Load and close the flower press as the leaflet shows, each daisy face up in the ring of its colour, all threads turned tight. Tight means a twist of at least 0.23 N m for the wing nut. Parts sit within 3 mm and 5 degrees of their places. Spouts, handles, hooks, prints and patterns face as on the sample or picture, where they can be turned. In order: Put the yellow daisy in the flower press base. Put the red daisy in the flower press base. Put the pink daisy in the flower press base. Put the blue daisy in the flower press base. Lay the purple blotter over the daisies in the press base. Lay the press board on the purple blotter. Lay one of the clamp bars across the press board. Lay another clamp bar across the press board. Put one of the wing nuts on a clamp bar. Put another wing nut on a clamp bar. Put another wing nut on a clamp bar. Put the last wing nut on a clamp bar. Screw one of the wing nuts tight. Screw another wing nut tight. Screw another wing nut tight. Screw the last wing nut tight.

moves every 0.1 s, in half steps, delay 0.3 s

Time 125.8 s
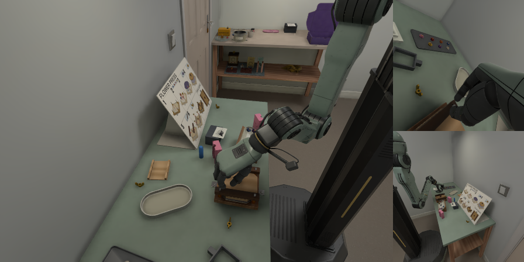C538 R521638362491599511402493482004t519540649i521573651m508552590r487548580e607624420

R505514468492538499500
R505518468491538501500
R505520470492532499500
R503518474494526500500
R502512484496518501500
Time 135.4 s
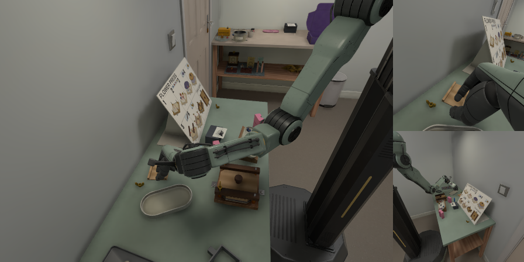C538 R460645381450587504500495600004t519539649i521573650m508552589r487548579e564604395

R493506502499504502500
hold
hold
R477512504
R452526508
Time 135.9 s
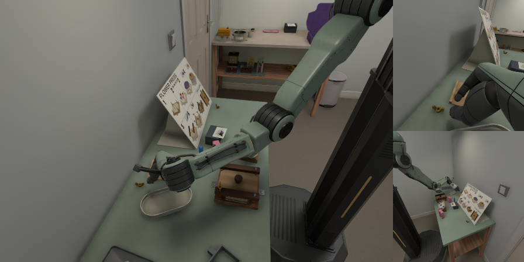C538 R454649382447584510511495599004t519539649i521573650m508552589r487548579e557598391

R452536508
R470540506
R486534503
R496524501
R498514499498500499500
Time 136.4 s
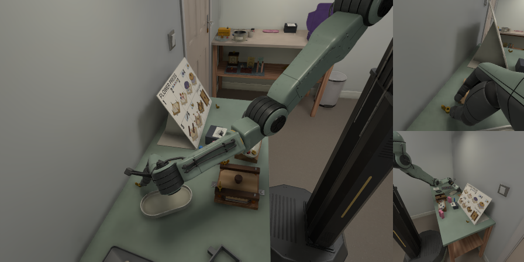C538 R445656384448585510511495599004t519539649i521573650m508552589r487548579e548588389

hold
hold
hold
Rt500502500i500497500
Rt500505500i501494500
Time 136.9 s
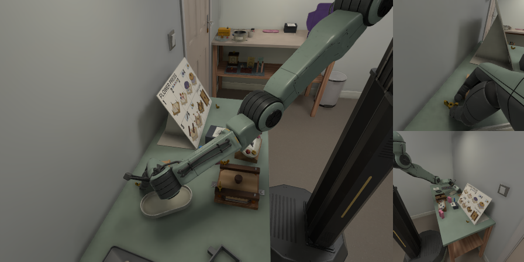C538 R445659384448585509511496599004t519539649i521573650m508552589r487548579e545584387

hold
Rt500505500i501494500
Rt500505500i501494500
Rt500505500i500495500
Rt500501499i500497499
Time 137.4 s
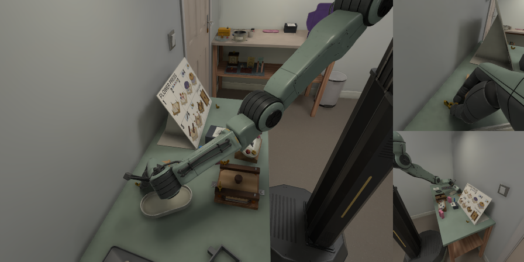C538 R445659384448585509511496599000t520544649i522567651m508552589r487548579e545585387

Rt501505498i501493497m500500499r500500499
Rt501509497i501492497m500500496r500500496
Rt501511497i501496498
Rt501510497m500500496r500500496
Rm500500496r500500497
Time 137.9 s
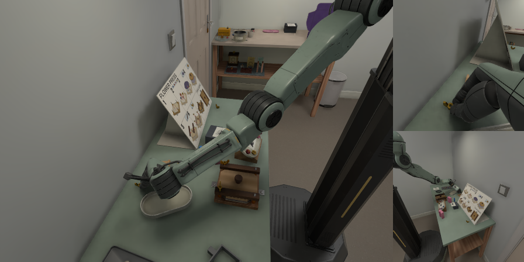C538 R445659384448585509511496599000t520543649i523561650m508553588r487548578e545585387

Rm500500496r500500497
R500496500m500500496r500500497
R500480500m500500496r500501497
R500462500
R504444501500498500500m500500497r500501497
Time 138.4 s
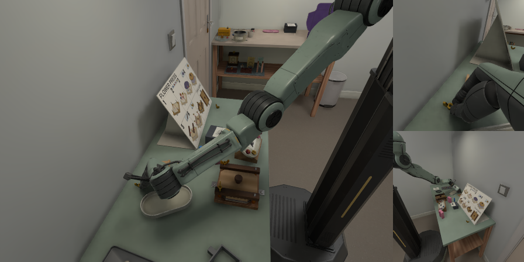C538 R445659384448585509511496599000t520543649i523561650m508553581r487549572e545585388

R506432502
R511436500500496500500m500501498r500501498
R520448497502490501500
R533458497501488503500m500501499r499502499
R537460497501488503500
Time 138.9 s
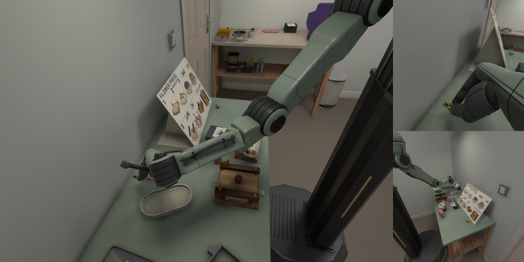C538 R446644383448585508509496600000t519543649i523561650m508553577r487550568e551593391

R547466494499484502500
R560476492499480502500
R570482494501480503500
R578486490501476503500
R585492488499472502500
